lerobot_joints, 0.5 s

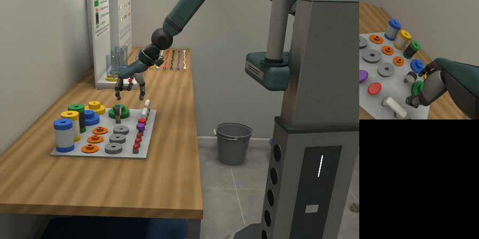R joints -84 47 96 0 0, 107 628 107, 0 0 -100, 10 99 0, 43, tips 15 7 124, 15 86 125, 6 44 74. Torso joints 727. Base. Camera -1150 661 518, 92 -16 -37, -16 -99 3
{"j1.pos": -84.2, "j2.pos": 46.9, "j3.pos": 96.2, "j4.pos": -0.1, "j5.pos": 0.0, "grip.pos": 45, "thumb_x.pos": 15.0, "thumb_y.pos": 6.8, "thumb_z.pos": 124.2, "index_x.pos": 15.0, "index_y.pos": 86.4, "index_z.pos": 125.2, "middle_x.pos": 6.1, "middle_y.pos": 43.7, "middle_z.pos": 74.4, "t1.pos": 727.4, "forward.pos": 0.0, "left.pos": 0.0, "turn_left.pos": 0.0}

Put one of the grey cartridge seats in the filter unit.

{"j1.pos": -84.3, "j2.pos": 46.8, "j3.pos": 96.2, "j4.pos": -0.1, "j5.pos": 0.0, "grip.pos": 45, "thumb_x.pos": 14.7, "thumb_y.pos": 7.3, "thumb_z.pos": 124.0, "index_x.pos": 15.1, "index_y.pos": 87.2, "index_z.pos": 124.8, "middle_x.pos": 6.1, "middle_y.pos": 43.7, "middle_z.pos": 73.9, "t1.pos": 727.4, "forward.pos": -32.9, "left.pos": 0.2, "turn_left.pos": -0.7}
